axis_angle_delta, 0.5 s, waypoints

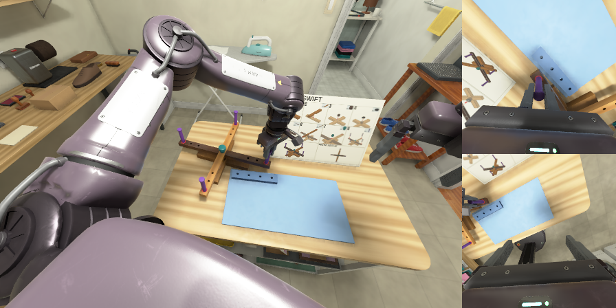R 454 -190 375, 0 0 -100, 0 -100 0, 110. L 560 99 134, 0 0 -100, -88 47 0, 19. Base. Head 28 51. Camera 124 35 642, 56 30 -78, 47 -88 0

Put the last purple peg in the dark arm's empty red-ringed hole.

right position: 0.0 0.0 0.0; rotation: -0.98 0.20 -0.03 0.1
left gripper: 3.6
base: 0.0 0.0 0.0
